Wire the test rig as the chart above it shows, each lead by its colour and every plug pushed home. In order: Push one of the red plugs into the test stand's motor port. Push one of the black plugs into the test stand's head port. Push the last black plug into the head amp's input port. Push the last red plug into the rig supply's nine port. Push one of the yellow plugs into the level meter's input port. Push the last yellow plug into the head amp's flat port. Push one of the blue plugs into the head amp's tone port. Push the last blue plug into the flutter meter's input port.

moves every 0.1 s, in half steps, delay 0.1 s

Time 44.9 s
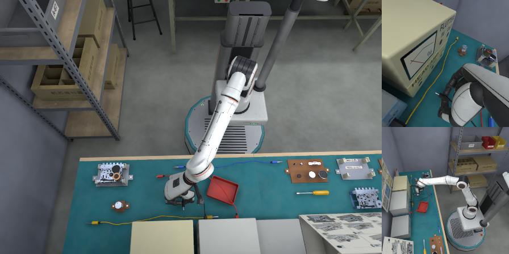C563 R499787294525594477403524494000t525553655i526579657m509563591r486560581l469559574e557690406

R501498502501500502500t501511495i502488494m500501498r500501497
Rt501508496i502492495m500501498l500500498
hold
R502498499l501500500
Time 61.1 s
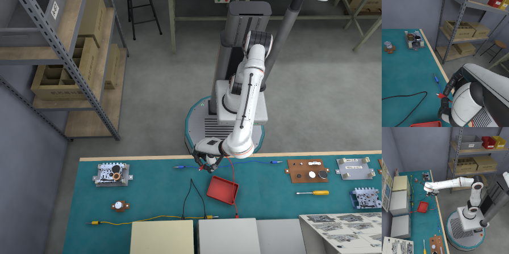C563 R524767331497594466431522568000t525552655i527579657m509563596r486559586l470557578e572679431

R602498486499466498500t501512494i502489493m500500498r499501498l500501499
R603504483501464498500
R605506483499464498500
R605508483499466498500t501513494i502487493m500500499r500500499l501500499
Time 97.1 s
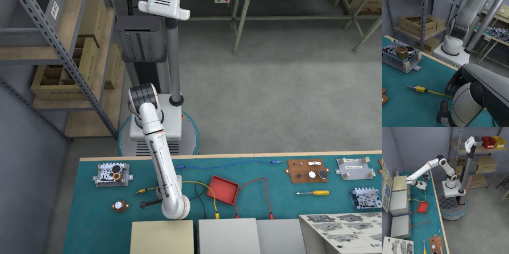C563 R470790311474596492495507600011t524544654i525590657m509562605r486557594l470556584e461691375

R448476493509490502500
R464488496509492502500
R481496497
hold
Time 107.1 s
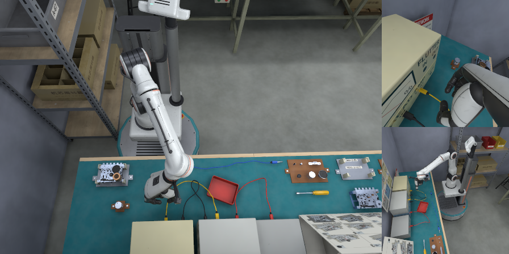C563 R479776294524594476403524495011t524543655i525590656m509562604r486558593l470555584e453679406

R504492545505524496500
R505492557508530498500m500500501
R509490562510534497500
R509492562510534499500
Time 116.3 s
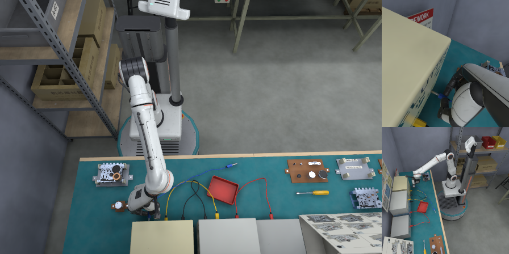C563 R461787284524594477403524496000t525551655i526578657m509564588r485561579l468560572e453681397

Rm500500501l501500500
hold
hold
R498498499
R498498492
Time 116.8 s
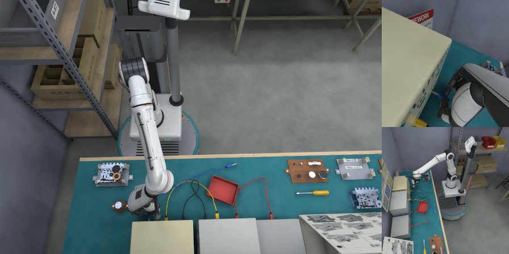C563 R461787283524594476403524496000t525551655i526578657m509564589r485561579l468560572e453681397

R498500486
R500500484t503511495i502492496
R501498481
R500498479t503513494i502490495
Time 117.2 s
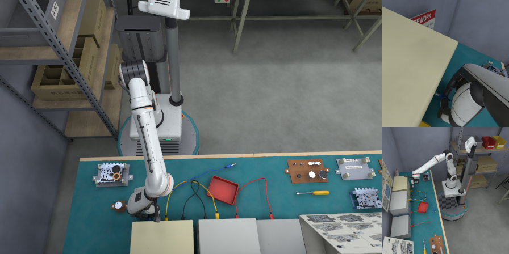C563 R461787280524594477403524496000t525551655i526578657m509564589r485561579l468560572e453682395

R500498477t503514493i502488494
R499498475500500500500t504516492i502486493
R499498475t505518490i503485491
R499498475t505520489i503483490
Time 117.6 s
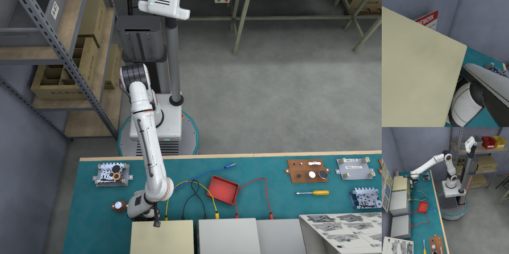C563 R461787277524594477403524497000t523552654i526578657m509564589r485561579l468560572e454683391

R500498479
R500496485t506519490
Rt503518491i500482488
hold
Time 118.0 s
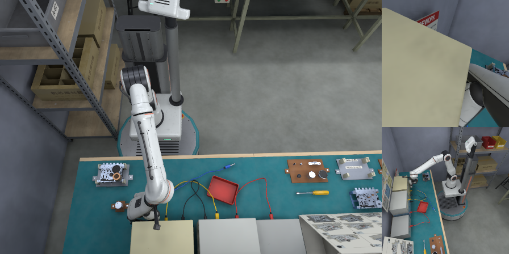C563 R462787275524594477403524498000t523552654i530578658m509564589r485561579l468560572e454683389

R498496486
hold
Rt504514493i501486491
R500496492t501505498i500495497
R499496496t500499500i500501500l500500501
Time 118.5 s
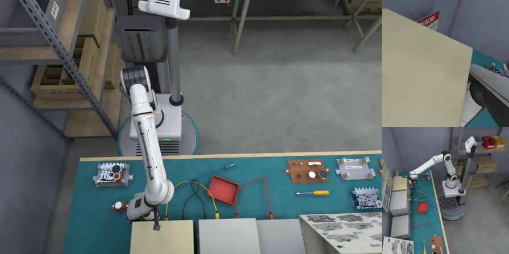C563 R461787275524594477403524498000t522552654i529578657m509564589r485561579l468560572e454683389

R498496501t500498500l500500501
R499494511t500498500i500502500l501500500
R498480532t500498500i500503500l501500500
R498466552t500495500i499508500m500499503r500499502l501499501
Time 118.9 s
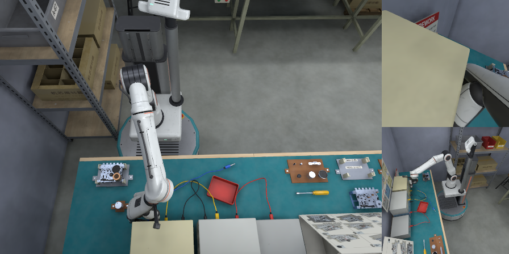C563 R461787276524594477403524497001t522550654i528580658m509564589r485562579l468560572e454683391

R496456569t501493500i498511499m500499508l501497506
R496458576t502495500i498508499m500499508r500497508l501498505
R498468559t502498500i498503499m499500509r500498505l501498508
R499480540m499499508r500498509l501500505
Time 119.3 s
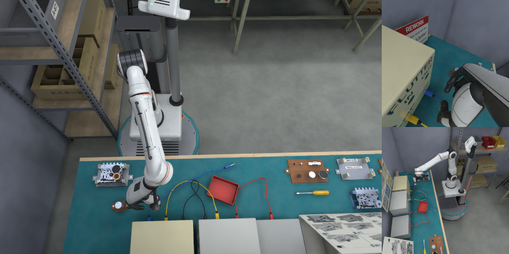C563 R461779289524594476403524496011t523544654i527590657m509563596r486560583l469557576e451679405

R498492517i499500500m500499507r500499507
Ri499500500m500499504r500499506l501500502
R500498500m500500502l500500502
Rr500500502
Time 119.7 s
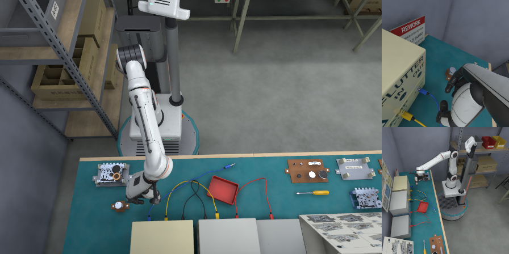C563 R461776294524594477403524496011t524544654i525590656m509562605r486557592l469557582e449678410

Rl501499502
Rl501499501
R500506494l501499501
R501516481498500499500
R503528464
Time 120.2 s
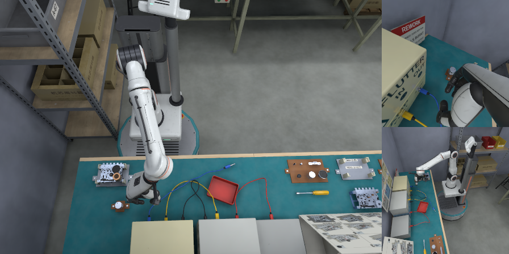C563 R461777294524594477403524496011t524544654i525590656m509562605r486557594l470556584e450678409

R504538453496500499500
R502540456
R501532473
R498520486
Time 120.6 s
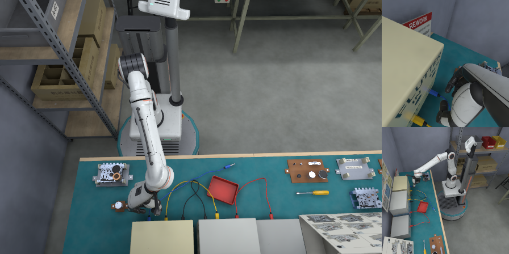C563 R462784284525594475403524496011t524544654i525590656m509562605r486557594l470556584e452680400

R498512492
hold
R498500501
hold
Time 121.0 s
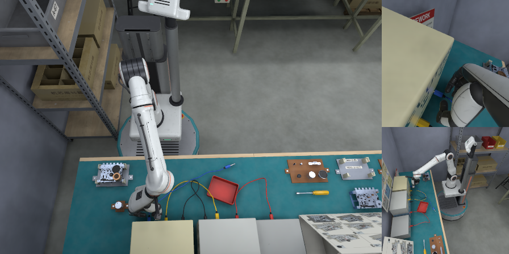C563 R462788282525594475403525496011t524544654i525590656m509562605r486557594l470556584e453681397

hold
Rt500505500i500495500
hold
Ri501495500
Rt500502500i501495500
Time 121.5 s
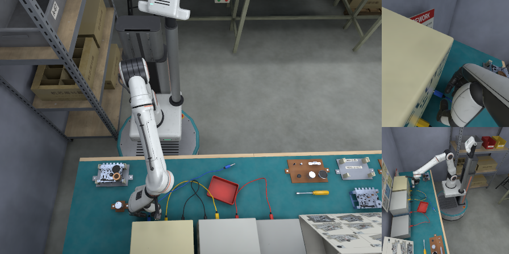C563 R462788282525593475403524496006t524547654i525587657m509562605r486557594l470556584e453681397

Rt500502500i501495500
Rt500502500i500495500
Rt500503500i500495500
Rt500503500i500495500
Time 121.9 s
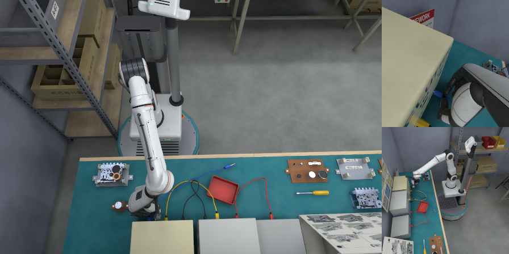C563 R462788282525594475403524496001t524550654i526582657m509562605r486557594l470556584e453681397

Rt500504500i501495500
Rt500504500i501495499
Rt500504500i500499499
Rt500499500i500499499
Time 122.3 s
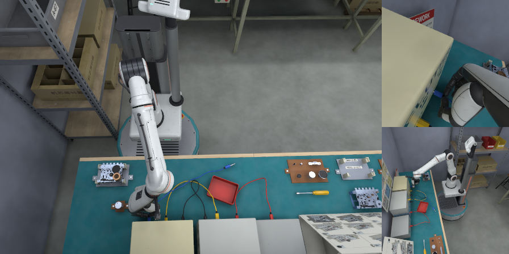C563 R462788282525594475403524496000t524554655i527577657m509562605r486557594l470556584e453681397

Rt500503498i500495497m500500499r500500498l500500499
Rm500500497r500500497l500500498
Ri501495498r500500496l501500497
Rm500500497
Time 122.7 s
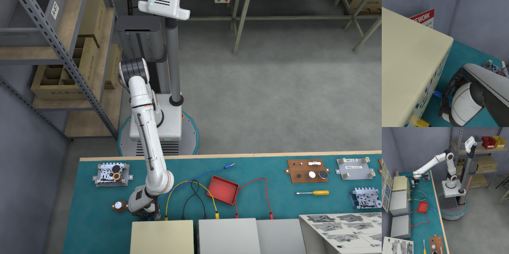C563 R462788282525594475403524496000t524554654i526576656m509562603r486557592l469556583e453681397

Rl501501498
Rr500501499
hold
R499498498
R501498496
R502498491
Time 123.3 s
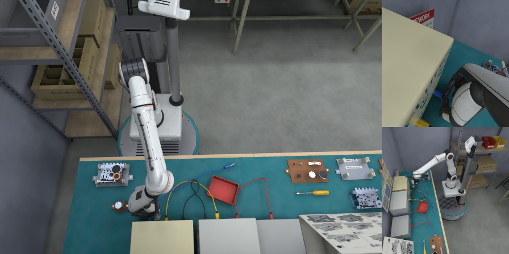C563 R462788282525594475403525496000t524554654i527576657m509562601r486558590l470557581e453681397

R502498485
R503498481
R502500483
R502498485
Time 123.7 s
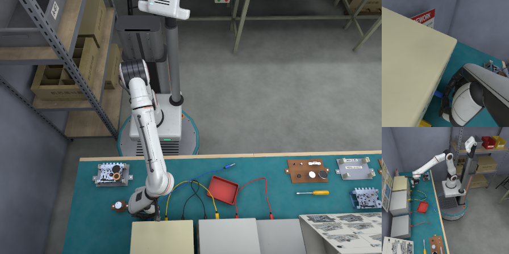C563 R462788281525594475403525497000t524555654i526576656m509562601r486558590l470557581e453681395

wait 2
R503498489t501501500i500497499
R502498493t501496500i500504500m500500502r500500502l500499502
R501498498t501491501i499511500m500500503r500500503
R501496502t500489501i498513500m500500503l500499503
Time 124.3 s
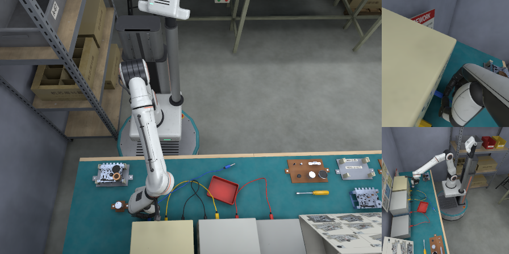C563 R462788281525593474403525496000t524554654i526577656m509562601r486558590l470556581e453681395

R498490517i498512501m500500503r500500502l500500502
R497482534i499505500
R496470547t500499500i500501500r500499501
R496466555i500499500l501500501
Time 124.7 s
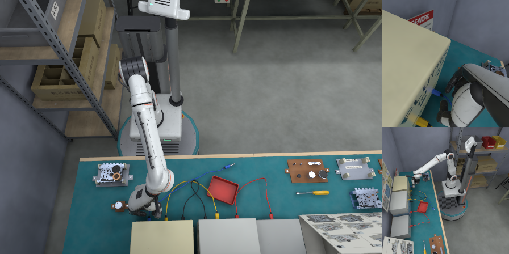C563 R462786284525593474403524496011t524544655i524591657m509562605r486558593l469556584e452680399

R498466561
R499468558
R498476544
R497486528
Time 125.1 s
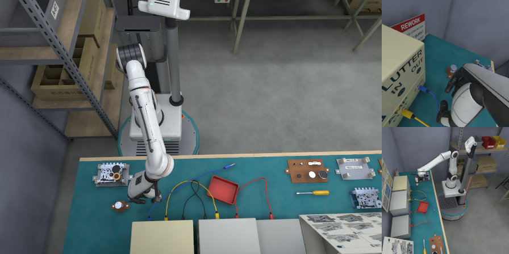C563 R462779296525593474403524496011t524544655i525590657m509562605r486557594l470556585e449678413

R499494513
hold
hold
R507484504499494502500
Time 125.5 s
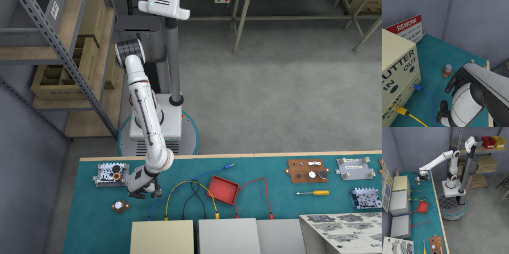C563 R461777300525593474403524496011t524544655i525590657m509562605r486557594l470556585e448678416

R517464510497484505500
R532448518495474505500
R544444525494468508500
R556448528492466508500
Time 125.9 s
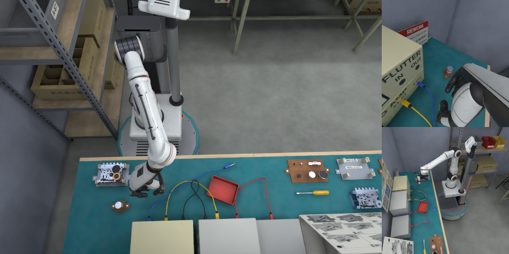C563 R465770302525594475404521484011t524544655i525590657m509562605r486557594l470556585e446678422

R560456529492466508500
R560468529491464507500
R557478528493464506500
R562484529493464506500
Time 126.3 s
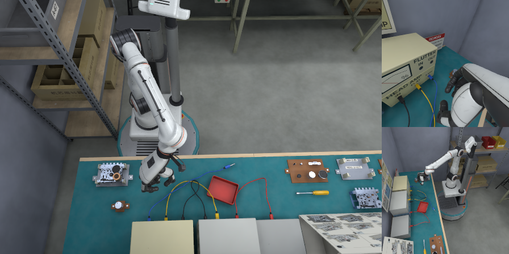C563 R478761308524594476410513458011t524544655i525590657m509562605r486557594l470556585e441679431

R567488531493464506500
R570492535493464504500
R573496538495464504500
R577498537495464504500
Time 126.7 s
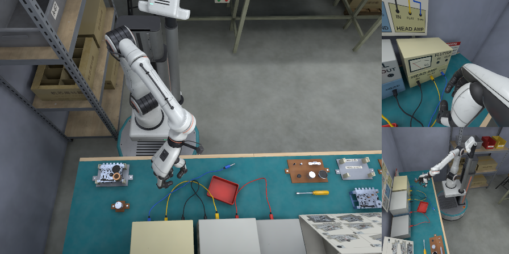C563 R493758315525594477424504435011t524544655i525590657m509562605r486557594l470556585e435680434

R576500535493464504500
R574502536495464504500
R572506534495462504500
R567514533495462504500
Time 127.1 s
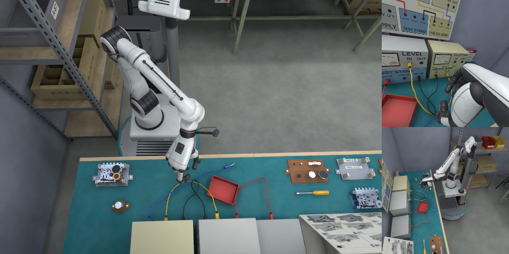C563 R510758323526594479444497417011t524544655i525590657m509562605r486557594l470556585e431680433

R565518532495464504500
R562524531495464504500
R559530527494464502500
R554536524496462501500
